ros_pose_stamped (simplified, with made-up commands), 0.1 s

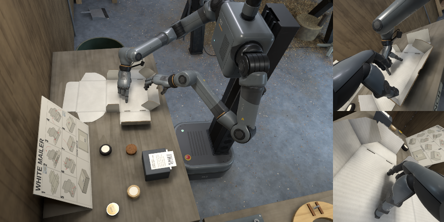R 576 -31 15, 1 2 -100, 23 97 2, 67, tips 17 -12 122, 28 100 125, 6 44 75, -13 41 67. L 421 44 133, 21 -12 -97, -84 49 -25, 63, tips 17 -8 124, 27 -86 125, 6 -90 125, -16 -89 121. Base. Camera 580 927 1105, -16 -59 -79, -99 13 10
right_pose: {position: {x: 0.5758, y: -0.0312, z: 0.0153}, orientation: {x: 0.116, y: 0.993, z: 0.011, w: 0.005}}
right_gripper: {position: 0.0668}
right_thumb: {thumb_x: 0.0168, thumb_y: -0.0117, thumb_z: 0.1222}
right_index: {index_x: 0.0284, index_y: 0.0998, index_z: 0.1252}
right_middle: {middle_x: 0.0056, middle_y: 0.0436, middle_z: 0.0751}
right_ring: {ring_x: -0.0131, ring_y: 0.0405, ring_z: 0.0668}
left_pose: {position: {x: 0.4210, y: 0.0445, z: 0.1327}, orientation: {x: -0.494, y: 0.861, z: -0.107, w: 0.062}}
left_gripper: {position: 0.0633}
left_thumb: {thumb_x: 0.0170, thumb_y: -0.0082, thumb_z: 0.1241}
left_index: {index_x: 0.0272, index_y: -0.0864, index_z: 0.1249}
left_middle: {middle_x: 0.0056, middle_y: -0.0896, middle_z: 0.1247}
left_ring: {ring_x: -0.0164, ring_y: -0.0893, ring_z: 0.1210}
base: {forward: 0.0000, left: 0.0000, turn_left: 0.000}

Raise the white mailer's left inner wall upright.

right_pose: {position: {x: 0.5755, y: -0.0346, z: 0.0000}, orientation: {x: 0.116, y: 0.993, z: 0.003, w: 0.003}}
right_gripper: {position: 0.0517}
right_thumb: {thumb_x: 0.0169, thumb_y: 0.0003, thumb_z: 0.1252}
right_index: {index_x: 0.0276, index_y: 0.0882, index_z: 0.1272}
right_middle: {middle_x: 0.0056, middle_y: 0.0432, middle_z: 0.0747}
right_ring: {ring_x: -0.0131, ring_y: 0.0408, ring_z: 0.0664}
left_pose: {position: {x: 0.4380, y: 0.0807, z: 0.1487}, orientation: {x: -0.382, y: 0.916, z: -0.116, w: 0.044}}
left_gripper: {position: 0.0464}
left_thumb: {thumb_x: 0.0170, thumb_y: -0.0142, thumb_z: 0.1241}
left_index: {index_x: 0.0262, index_y: -0.0754, index_z: 0.1249}
left_middle: {middle_x: 0.0056, middle_y: -0.0777, middle_z: 0.1247}
left_ring: {ring_x: -0.0154, ring_y: -0.0773, ring_z: 0.1210}
